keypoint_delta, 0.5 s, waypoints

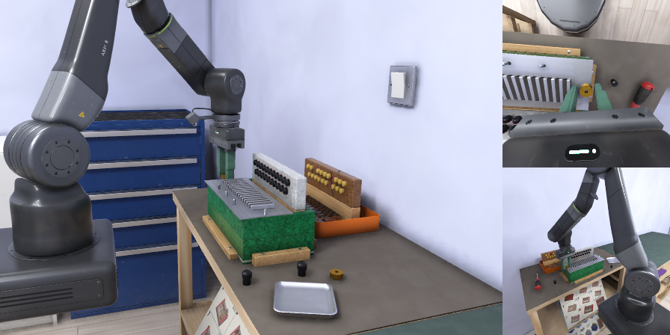R -60 274 1086, 0 100 0, -48 0 88, 32. Base. Camera 387, 0 23 97, 100 -1 0

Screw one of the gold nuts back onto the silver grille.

R500500500484499528516500472
